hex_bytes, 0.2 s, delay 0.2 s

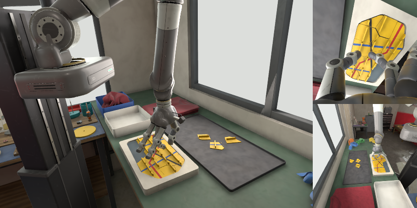R 6 468 731, 0 100 0, -76 0 -65, 20, tips 0 -22 176, 30 124 157, 0 20 178, -30 125 157. Base. Camera 560, -3 36 93, 100 8 0

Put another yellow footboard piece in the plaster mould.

9785817FF803800608DEE800800800800800800800800800800800800800800800
